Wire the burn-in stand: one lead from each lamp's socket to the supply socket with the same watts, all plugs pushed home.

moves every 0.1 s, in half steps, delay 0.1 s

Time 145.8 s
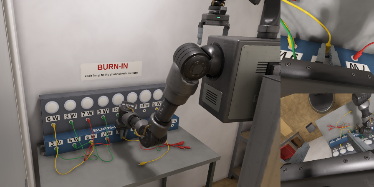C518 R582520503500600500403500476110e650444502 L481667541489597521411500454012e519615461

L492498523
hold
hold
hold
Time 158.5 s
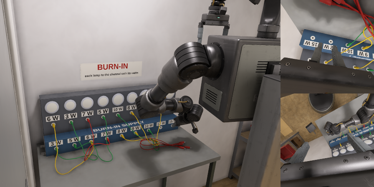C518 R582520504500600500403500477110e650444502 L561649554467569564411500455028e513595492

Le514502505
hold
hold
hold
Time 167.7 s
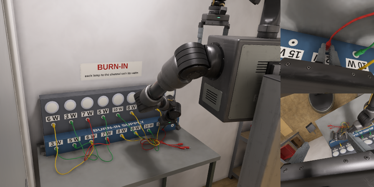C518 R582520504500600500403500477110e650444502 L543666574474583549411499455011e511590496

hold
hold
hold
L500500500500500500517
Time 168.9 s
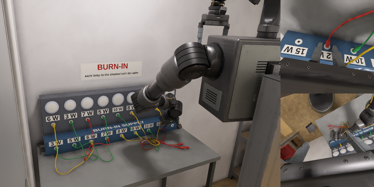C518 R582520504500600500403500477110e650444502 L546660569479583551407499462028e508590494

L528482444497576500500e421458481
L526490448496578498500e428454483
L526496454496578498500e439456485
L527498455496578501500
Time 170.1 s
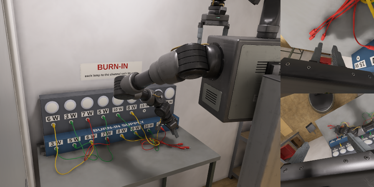C518 R582520504500600500403500477110e650444502 L562660540547586519462500593028e485573491

L507526492500516500500
hold
L499500498500500500500
L500500500
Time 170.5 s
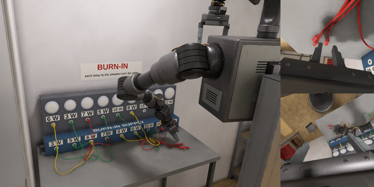C518 R582520504500600500403500477110e650444502 L563665539548586514473500596028e489574493

L501500502
L511502504
L525506507
L532512506
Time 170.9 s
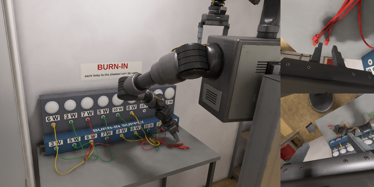C518 R582520504500600500403500477110e650444502 L565665539548586514472500596028e489574494

L532516506500502500500
L521522505
L511528502
L501532502
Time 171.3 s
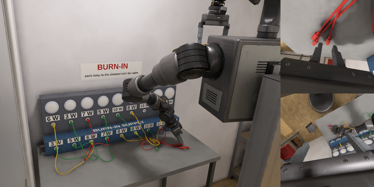C518 R582520504500600500403500477110e650444502 L570669540548587513473500596028e495577496

L500530500
L500520500
hold
hold
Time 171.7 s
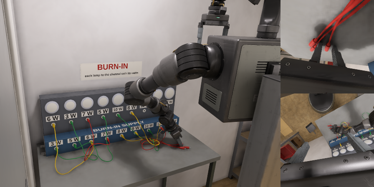C518 R582520504500600500403500477110e650444502 L570674540549586513473500596028e497580496

hold
L500500500500500500472
hold
hold
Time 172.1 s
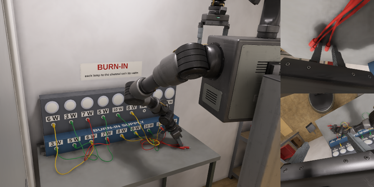C518 R582520504500600500403500477110e650444502 L570674540548586513473500596014e497580496

hold
L502498499
L501478504500496500500
L500450513500490500500
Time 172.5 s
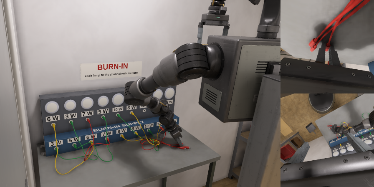C518 R582520504500600500403500477110e650444502 L570673540548586514472500596012e497580496

L497430532502470496500e470474497
L496428552504450489500e470484487
L496436562510436483500
L496446565515432479500
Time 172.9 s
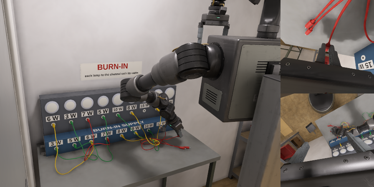C518 R582520504500600500403500477110e650444502 L570659550547583531445500583012e491577493

L495458561519432481500
L495460561518430484500
L496462558513430490500e523532491
L496464558506430498500e540524513
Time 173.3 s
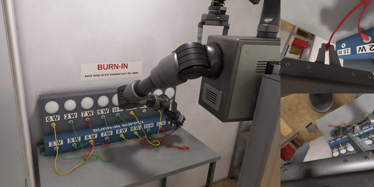C518 R582520504500600500403500477110e650444502 L568650562533573559412501548012e491584487

L496466558495432504500
L495466561485432503500
L492466566478432504500
L487468570474430502500
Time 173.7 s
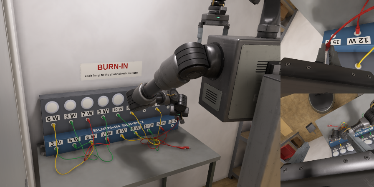C518 R582520504500600500403500477110e650444502 L567644573506577563400501508012e501587493

L481472571474432499500
L475478578479434498500
L472488573486450498500
L472494563494470499500
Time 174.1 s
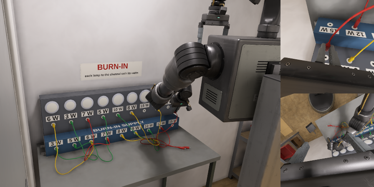C518 R583520504500600500403500477110e650444502 L562639590480587546409500459012e530585507

L480498540500488500500
L490498517
L500498503500500500500
hold
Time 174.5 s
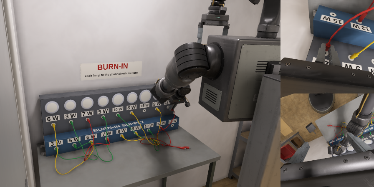C518 R582520504500600500403500477110e650444502 L559639595477587544411500454012e532581510

hold
hold
L497500510
L490500517
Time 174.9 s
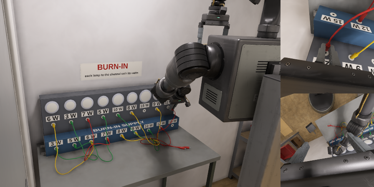C518 R582520504500600500403500477110e650444502 L559639595477587544411500454012e533580511

L488500524
L489500523
L491500524503502500500
L489500528506502501500
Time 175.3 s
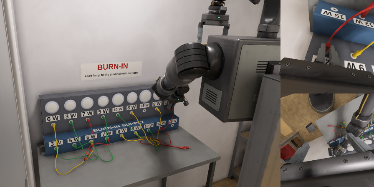C518 R582520503500600500403500476110e650444502 L557639599477587544411499454012e534577513

hold
L493500520
hold
hold
hold
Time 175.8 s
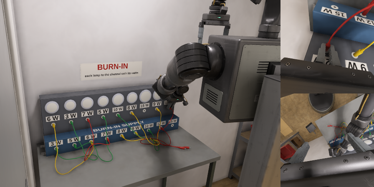C518 R582520503500600500403500477110e650444502 L557639600477587544411499455012e534576513

L499500508503500500500e495496504
L503500500500500500500
L502500499
hold
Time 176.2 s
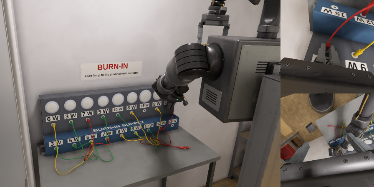C518 R582520504500600500403500477110e650444502 L557639600477587543411499454012e534576514

hold
hold
hold
L503500500500500500512
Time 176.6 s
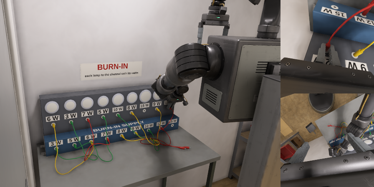C518 R582520504500600500403500477110e650444502 L557639600477587544411499455012e533576513

hold
hold
hold
L504490489
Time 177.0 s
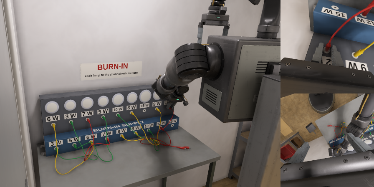C518 R582520504500600500403500477110e650444502 L557639600477587544411499455024e534576514

L511468472
L515458447
L515462419
L495484409e512590432
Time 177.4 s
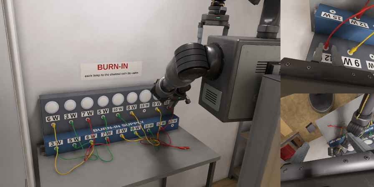C518 R582520504500600500403500477110e650444502 L560632590477587544411500455024e532584508

L465508416e503594416
L439534428e477576418
L428552439e444550432
L437568459
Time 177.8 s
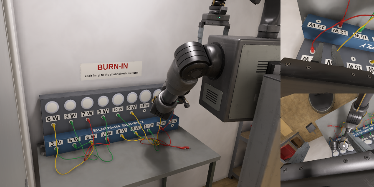C518 R583520504500600500403500477110e650444502 L552635576477587544411500455024e531597496

L463588477
L484600492
L495604496
L497592500502500499500
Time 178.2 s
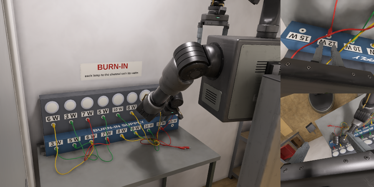C518 R582520504500600500403500477110e650444502 L545653572477587544411499454024e516597490

L498568501
L500542503
L501518502
hold
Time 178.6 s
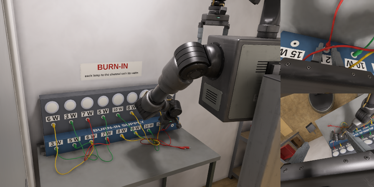C518 R582520504500600500403500477110e650444502 L544666572477587544411500454024e513595491

hold
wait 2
L500500500500500500476
hold
hold
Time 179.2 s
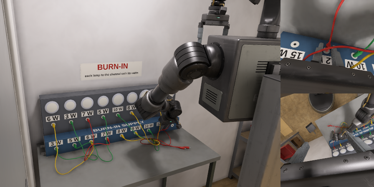C518 R582520504500600500403500477110e650444502 L544666572477587544411500454024e513596491

hold
hold
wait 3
L499498506
L497500510
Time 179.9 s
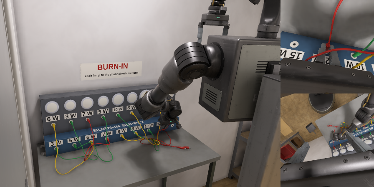C518 R582520504500600500403500477110e650444502 L544666572477587544411500454011e513596491

L493500518503500500500
L491500524506500501500
hold
hold
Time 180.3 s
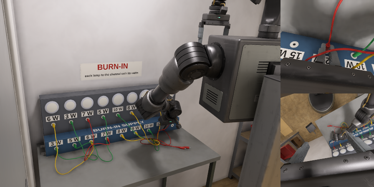C518 R583520503500600500403500477110e650444502 L544666572477587544411500454011e514595492

L493500520504500502500
hold
hold
L497500510503500500500
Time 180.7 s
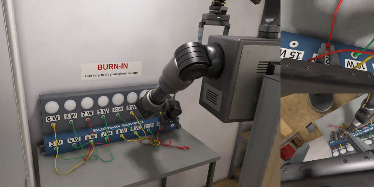C518 R582520503500600500403500477110e650444502 L544666573476587544411499454011e514595492

L502500499500500500500e496498501
L503500498
hold
hold
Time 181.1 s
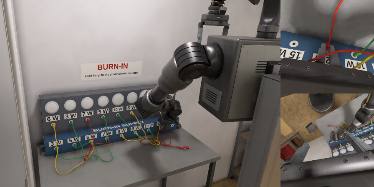C518 R582520505500600500403500477110e650444502 L544666573476587544411499454011e514595492

hold
hold
L500500500500500500500
hold
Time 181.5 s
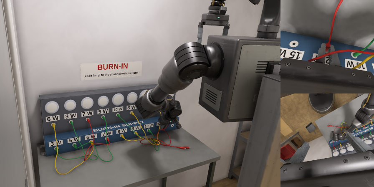C518 R582520504500600500403500477110e650444502 L544666573476586544411499454011e514595492

hold
hold
L502500499500500500517
hold
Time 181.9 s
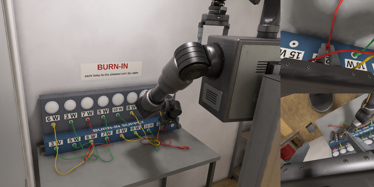C518 R582520504500600500403500477110e650444502 L544666573476586544411499454011e514595492

hold
hold
L502488499499502498500
L506464491499506498500
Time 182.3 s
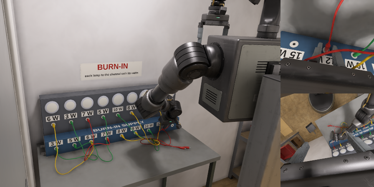C518 R582520504500600500403500477110e650444502 L544666572476586544411499454028e513595492

L510438483500520500500
L515424474500548500500
L519426466500570500500e439484478
L527452453500580500500
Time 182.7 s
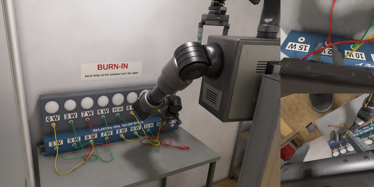C518 R582520504500600500403500477110e650444502 L547653569487586548403499475028e506595487

L534478445498582501500
L537498443497584500500
L538504444499584498500
L537510445499584498500
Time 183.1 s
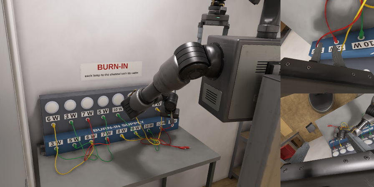C518 R582520504500600500403500477110e650444502 L552649560510587549403499523028e496592483

L536512448499582498500
L536512448499582498500
L536516448499582498500
L538518447499582498500
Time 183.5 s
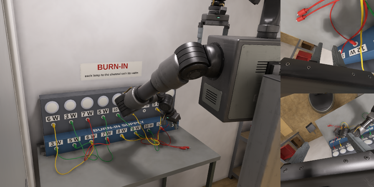C518 R582520504500600500403500477110e650444502 L560651549536587535431499573028e490588481

L541524445499582498500
L542534442500580500500
L538544450498574501500
L528554467498556501500
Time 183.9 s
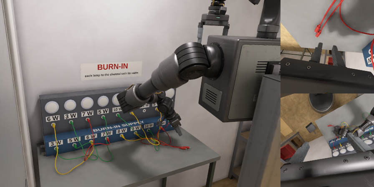C518 R582520504500600500403500477110e650444502 L569657536550587506488500599028e495586488

L517550485500534500500
L507532492
L500510497500504500500
hold
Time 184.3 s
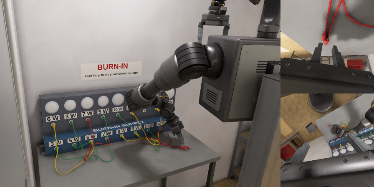C518 R582520504500600500403500477110e650444502 L572665533550587495509500600028e500587491

hold
L525500497500500500489
L550502493
L563510491
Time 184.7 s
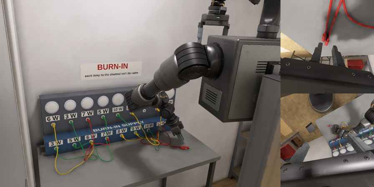C518 R582520504500600500403500477110e650444502 L573665533550587495509500600028e501588491

L555518494
L535530497
L514536499500498500500
L500532503500494500500
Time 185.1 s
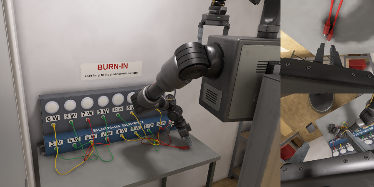C518 R583520504500600500403500477110e650444502 L583668532550587495510500600017e508591493

L493522510500488500500
L487512517500482500500
L481506521500478500500
L476502515501480502500
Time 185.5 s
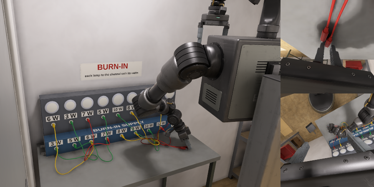C518 R582520504500600500403500477110e650444502 L582673533550587498502501600017e509593491

L476500508501486502500e476498488
L484500502e482496493
L491500502500498500500e492496499
hold
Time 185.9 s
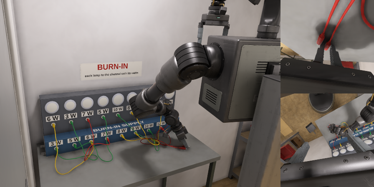C518 R582520504500600500403500477110e650444502 L578674535549587504492500600017e505593489

hold
L502500499500500500483
hold
hold
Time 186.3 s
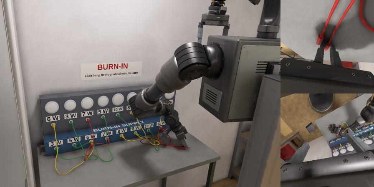C518 R582520504500600500403500477110e650444502 L578674535549587504492500600017e505593489

hold
L501496502500498500500
L500474507500492500500
L499452518500480500500
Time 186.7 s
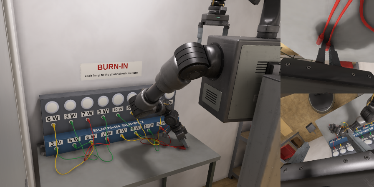C518 R582520504500600500403500477110e650444502 L578673536549587504491500600012e505593489

L495452536500460500500
L491468549500440500500
L492484553500430500500
L494490552502426499500
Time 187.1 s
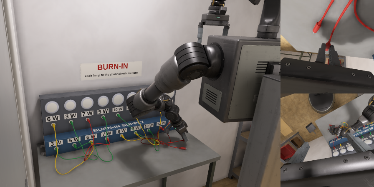C518 R582520504500600500403500477110e650444502 L577665543546587519461500592012e503594486

L494494549502426499500
L494496546501426502500
L494498546501426502500
L493500545501426502500
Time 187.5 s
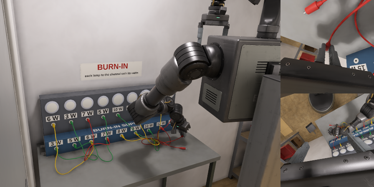C518 R582520504500600500403500477110e650444502 L576664552533587537424501565012e506599482

L492502543501428502500e547520500
L490502544501428502500e553516508
L490500547501426502500e559512516
L488500548500426500500e565506524
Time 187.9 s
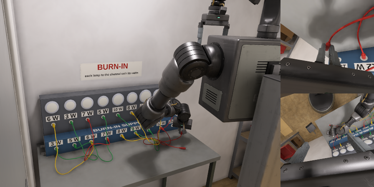C518 R582520504500600500403500477110e650444502 L573664562507587549401500514012e519604483

L485502553501426502500
L481504559501430502500
L477504559501446502500
L476504555501464502500
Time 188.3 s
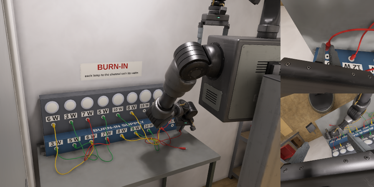C518 R582520504500600500403500477110e650444502 L570665573483587546407500464012e532602491

L482502536
hold
L498500501500500500500
hold
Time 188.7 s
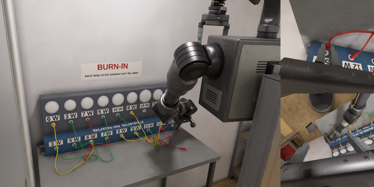C518 R582520504500600500403500477110e650444502 L567666579477587544411500455012e535600494

hold
L496500511
L489498523
L486498528
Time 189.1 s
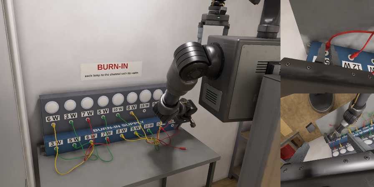C518 R582520504500600500403500477110e650444502 L567666579477587544411500454012e536599494

L487498527502500499500
L491500524503500500500
L489500526504500502500
L491500522
